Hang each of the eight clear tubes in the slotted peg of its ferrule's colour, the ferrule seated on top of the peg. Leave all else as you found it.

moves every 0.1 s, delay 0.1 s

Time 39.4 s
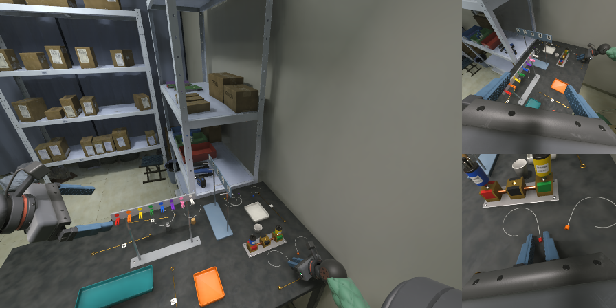C530 R569714384460567562584500555019e614678226 L423588337545558568567529432110e327620219

hold
R500498500
R501490499
R502481498
R504471494
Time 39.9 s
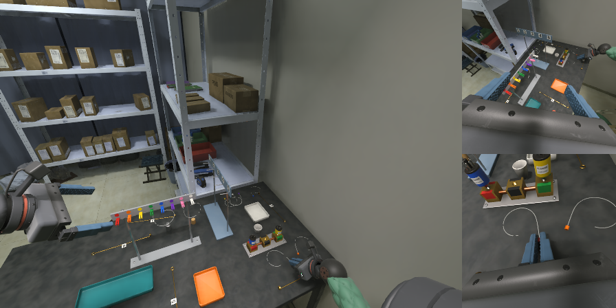C530 R569713384460568562584500555007e614678226 L423588337545558568567529432110e327620219

R506466490e509494496
R507466488
R507472490e499499495
R504483494e492504498
Re494504501
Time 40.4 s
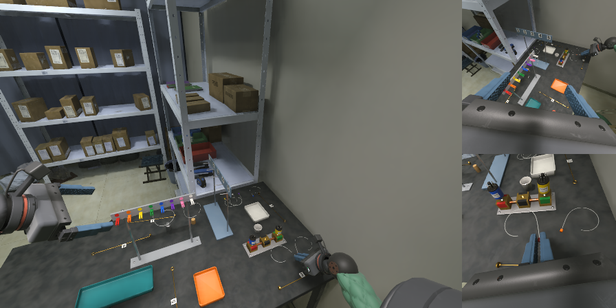C530 R572698380460568562584499555007e617675223 L423588337545558568567529432110e327621219

hold
hold
R490495498503496497500
R478490497506490493500
R463484496509483489500e515495514
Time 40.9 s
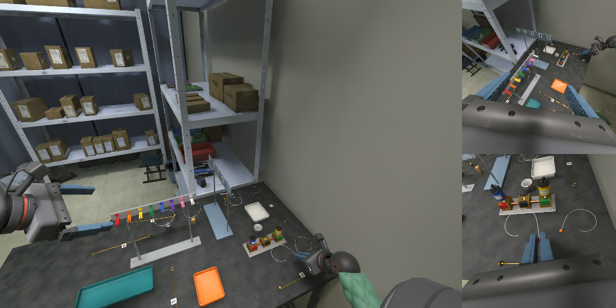C530 R571696380460567562583498556007e616676222 L423588337545558568567529432110e327620219

R452479496512478485500e521494521
R442475496516475482500e522494528
R436474495517473481500e522495536
R434473494518472481500e521496545
R435473494517472482500e517497552
